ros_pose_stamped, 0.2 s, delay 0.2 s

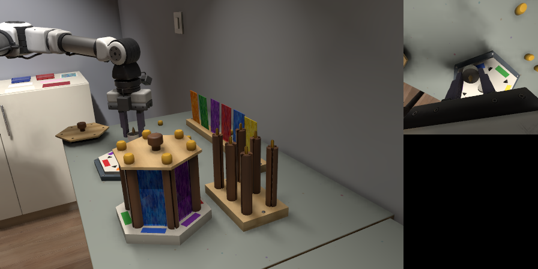R 613 127 60, -1 0 -100, 87 -50 -1, 35. Base. Camera 551 -798 388, 25 90 -35, 96 -29 -5
pose: {position: {x: 0.6133, y: 0.1273, z: 0.0604}, orientation: {x: -0.866, y: -0.500, z: 0.003, w: 0.004}}
gripper: {position: 0.0353}
base: {forward: 0.0000, left: 0.0000, turn_left: 0.000}

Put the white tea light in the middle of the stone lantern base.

pose: {position: {x: 0.5969, y: 0.0546, z: 0.0510}, orientation: {x: -0.866, y: -0.499, z: 0.004, w: 0.002}}
gripper: {position: 0.0256}
base: {forward: -0.0001, left: -0.0001, turn_left: 0.000}
